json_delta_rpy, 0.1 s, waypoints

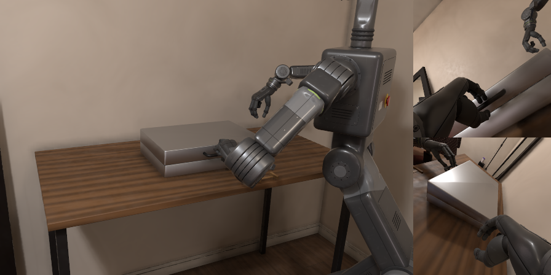R 455 -315 143, 0 0 -100, 61 79 0, 24, tips 15 27 124, 24 67 125, 6 67 125, -9 40 66, -21 39 59. L 402 107 79, 75 -43 -50, -43 26 -86, 21, tips 15 -29 125, 23 -65 125, 6 -65 126, -9 -40 66, -21 -39 60. Base. Camera -260 1251 560, 52 -80 -30, -83 -55 4

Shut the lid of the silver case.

{"right": {"position": {"x": 0.7, "y": -0.5, "z": -0.5}, "thumb": {"thumb_x": 0.1, "thumb_y": -0.3, "thumb_z": -0.1}, "index": {"index_x": 0.0, "index_y": 0.2, "index_z": -0.1}, "middle": {"middle_x": 0.0, "middle_y": 0.0, "middle_z": -0.2}, "ring": {"ring_x": 0.0, "ring_y": -0.1, "ring_z": 0.0}, "little": {"little_x": 0.2, "little_y": 0.0, "little_z": 0.0}}, "left": {"position": {"x": -6.0, "y": 4.0, "z": 4.4}, "rotation": {"roll": -0.1, "pitch": 0.8, "yaw": 0.1}, "grip": 0.26, "thumb": {"thumb_x": 0.0, "thumb_y": 1.7, "thumb_z": 0.0}, "index": {"index_x": 0.0, "index_y": -2.1, "index_z": 0.0}, "middle": {"middle_x": 0.0, "middle_y": -1.2, "middle_z": 0.0}, "ring": {"ring_x": -0.4, "ring_y": -0.1, "ring_z": -0.7}, "little": {"little_x": -0.7, "little_y": -0.5, "little_z": -1.1}}}
